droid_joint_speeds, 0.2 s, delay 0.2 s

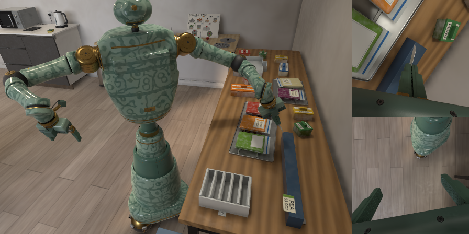R joints 51 83 -53 115 144 -124 100, 293 -397 1094, -31 14 -94, 42 91 0, 110. L joints 29 65 -31 92 73 -106 34, 438 568 1007, 13 45 -88, 23 85 47, 0. Torso joints 448. Base. Camera 1203 -170 1702, -80 23 -55, 31 95 -6

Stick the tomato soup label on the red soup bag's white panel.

[0.00, -0.01, 0.00, -0.01, 0.00, -0.01, 0.00, 0.00, 0.01, -0.01, 0.00, -0.01, 0.00, -0.01, 0.00, 1.00, 0.000, -0.047, -0.028, 0.27]
